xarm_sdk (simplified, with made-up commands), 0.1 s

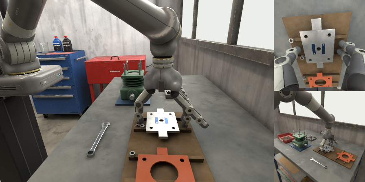R 666 -244 38, 0 0 -100, 98 -18 0, 122, tips 0 -74 176, 30 71 178, 0 71 178, -30 124 158. Camera 608 -696 308, -4 94 -35, 100 3 -5
arm.set_servo_cartesian([665.7, -243.9, 38.0, -180.0, 0.0, 79.7])
arm.set_gripper_position(681)
arm.move_thumb(0.0, -74.2, 176.2)
arm.move_index(30.3, 70.6, 178.2)
arm.move_middle(0.0, 71.2, 178.1)
arm.move_ring(-30.3, 124.1, 157.6)

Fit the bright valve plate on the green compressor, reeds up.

arm.set_servo_cartesian([665.5, -243.7, 36.1, -180.1, 0.0, 79.7])
arm.set_gripper_position(620)
arm.move_thumb(0.0, -68.2, 178.1)
arm.move_index(30.3, 60.6, 179.2)
arm.move_middle(0.0, 61.2, 179.1)
arm.move_ring(-30.3, 122.1, 159.6)
